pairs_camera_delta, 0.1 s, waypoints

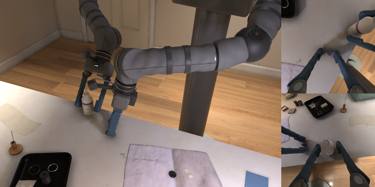R -185 41 893, -27 96 -11, -93 -23 28, 58. L -94 108 842, -27 77 58, 6 -59 81, 41. Camera 607, 1 -80 -59

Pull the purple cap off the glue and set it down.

R: position x=+0 y=-2 z=+3 rotation rx=+0.2 ry=+0.1 rz=-0.1 | L: position x=-2 y=-3 z=+3 rotation rx=-0.1 ry=-0.2 rz=+0.4 grip=+1
